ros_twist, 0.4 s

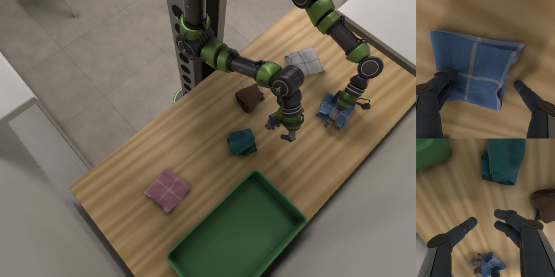R 453 -243 905, 0 0 -100, -93 38 0, 29, tips 0 -24 145, 12 23 146, -12 22 146. L 578 16 799, 0 -1 -100, 15 -99 1, 98, tips 0 59 145, 12 -56 147, -12 -56 147. Base. Camera 454 -661 1750, -20 26 -94, 78 63 1

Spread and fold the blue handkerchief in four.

right_twist: {linear: {x: 0.000, y: 0.000, z: 0.000}, angular: {x: 0.00, y: 0.00, z: 0.00}}
right_gripper: {position: 0.029}
right_thumb: {thumb_x: 0.000, thumb_y: 0.000, thumb_z: 0.000}
right_index: {index_x: 0.000, index_y: 0.000, index_z: 0.000}
right_middle: {middle_x: 0.000, middle_y: 0.000, middle_z: 0.000}
left_twist: {linear: {x: 0.003, y: -0.014, z: 0.000}, angular: {x: 0.03, y: 0.00, z: 0.00}}
left_gripper: {position: 0.096}
left_thumb: {thumb_x: 0.000, thumb_y: 0.000, thumb_z: 0.000}
left_index: {index_x: 0.000, index_y: -0.004, index_z: -0.001}
left_middle: {middle_x: 0.000, middle_y: -0.004, middle_z: -0.001}
cmd_vel: {linear: {x: 0.000, y: 0.000}, angular: {z: 0.000}}
